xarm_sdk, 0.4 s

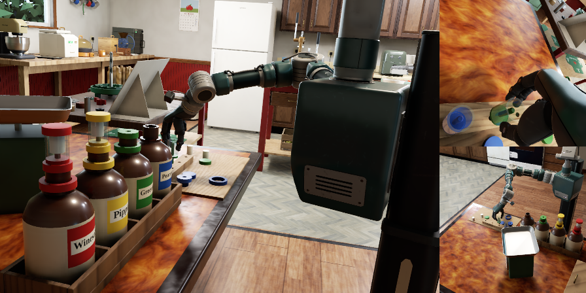R 619 -241 871, -1 0 -100, 96 -29 -1, 31, tips 15 24 124, 24 70 125, 7 69 125, -10 41 59, -21 40 54. Base. Camera -111 764 1202, 47 -84 -25, -86 -50 7
arm.set_servo_cartesian([618.6, -240.5, 870.6, -179.6, 0.1, 73.3])
arm.set_gripper_position(270)
arm.move_thumb(14.6, 23.8, 123.9)
arm.move_index(23.9, 69.6, 125.1)
arm.move_middle(6.7, 69.1, 124.9)
arm.move_ring(-9.5, 40.7, 59.3)
arm.move_little(-21.0, 40.3, 53.6)
base.move(0.0, 0.0, 0.0)

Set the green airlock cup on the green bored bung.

arm.set_servo_cartesian([606.8, -206.3, 963.3, -179.2, 0.2, 80.7])
arm.set_gripper_position(135)
arm.move_thumb(15.0, 28.8, 123.0)
arm.move_index(22.8, 65.7, 124.4)
arm.move_middle(6.6, 67.8, 124.6)
arm.move_ring(-9.6, 40.9, 59.1)
arm.move_little(-21.0, 41.2, 52.6)
base.move(0.0, 0.1, 0.0)
